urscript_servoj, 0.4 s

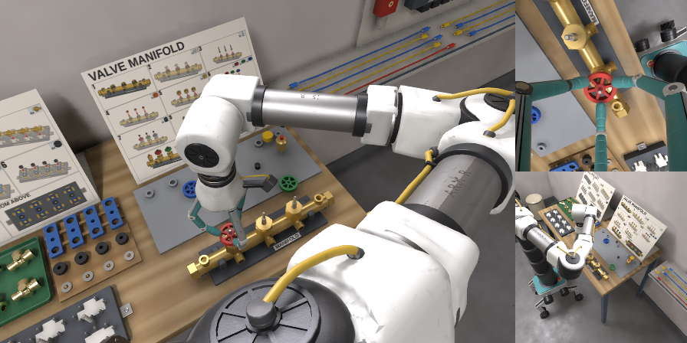R joints 56 69 -70 126 -107 87 107, 337 -245 118, 0 0 -100, -62 78 0, 36, tips 0 -25 198, 20 11 198, -21 12 198. Torso joints 512. Base. Camera 10 -193 769, 55 -20 -81, -38 -92 -3
servoj([0.9770, 1.2098, -1.2231, 2.2020, -1.8629, 1.5199, 1.8599])
rq_move(203)
set_thumb([0.000, -0.025, 0.198])
set_index([0.020, 0.011, 0.198])
set_middle([-0.021, 0.012, 0.198])
set_torso([0.512])
set_base([0.000, 0.000, 0.0000])

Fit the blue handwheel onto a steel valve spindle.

servoj([1.0170, 1.1952, -1.1941, 2.1944, -1.8173, 1.5701, 1.8607])
rq_move(169)
set_thumb([0.000, -0.036, 0.199])
set_index([0.031, 0.019, 0.199])
set_middle([-0.031, 0.018, 0.199])
set_base([0.000, 0.000, 0.0001])
